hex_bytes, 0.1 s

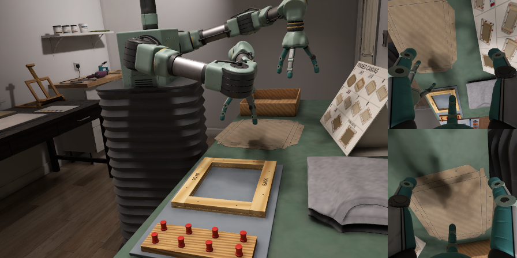R 166 329 1188, -1 100 0, -37 0 93, 142, tips 0 -82 147, 71 41 147, -71 41 147. L 374 177 1224, 0 100 0, 100 0 1, 142, tips 0 82 147, 71 -41 147, -71 -41 147. Base. Camera 441, -2 29 96, 100 8 0

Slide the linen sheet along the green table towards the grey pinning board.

70F8A684680780878D000800800800800800800800800800805802800800800800000800800800800800800800800800800800800
